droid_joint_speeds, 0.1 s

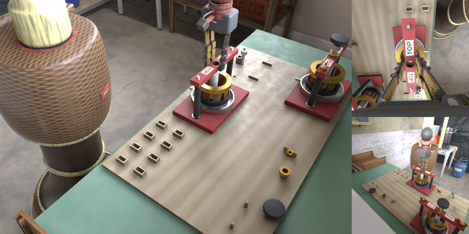R joints -8 11 37 94 3 36 -63, 556 81 949, 1 4 -100, -93 37 0, 31. Torso joints 265. Camera 663 -780 1530, -19 70 -69, 96 26 0

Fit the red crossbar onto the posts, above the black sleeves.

[-0.01, 0.03, 0.02, 0.00, 0.00, -0.04, 0.00, 0.83, 0.000]
